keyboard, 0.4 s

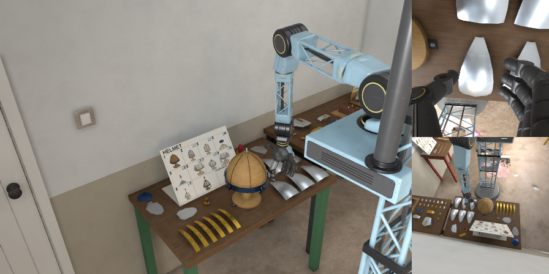R 329 1115 1555, -1 100 -2, 80 1 60, 76, tips 0 -51 176, 30 48 178, 0 48 178, -30 48 178. Base. Camera 1200, -3 49 87, 100 6 0

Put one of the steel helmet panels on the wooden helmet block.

> f6 w1 e1
